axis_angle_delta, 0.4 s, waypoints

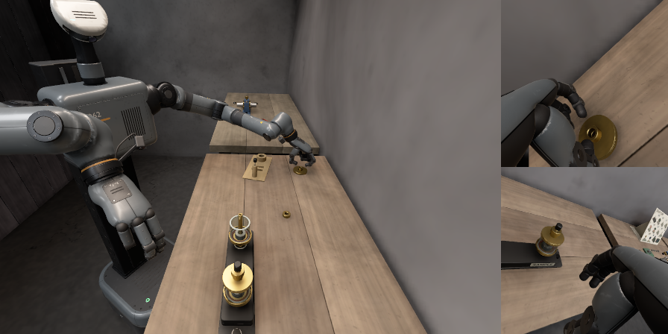R 548 -224 200, 0 0 -100, 98 -18 0, 62, tips 17 7 124, 27 86 125, 6 86 125, -13 40 67. L 610 507 31, 1 1 -100, -90 -44 -2, 19, tips 17 -22 107, 26 -71 108, 6 -44 75, -13 -40 67. Base. Camera 890 -379 564, -45 72 -52, 84 54 2

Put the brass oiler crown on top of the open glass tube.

right position: 0.0 0.0 0.0; rotation: -0.90 0.16 0.40 0.1; gripper: 6.3; thumb: 0.0 0.0 0.0; index: 0.0 0.0 0.0; middle: 0.0 0.0 0.0; ring: 0.0 0.0 -0.1
left position: 0.2 0.1 -2.2; thumb: 0.0 0.0 0.0; index: 0.0 0.0 0.0; middle: 0.0 0.0 -0.1; ring: 0.0 0.0 -0.1
base: 0.0 0.0 0.0
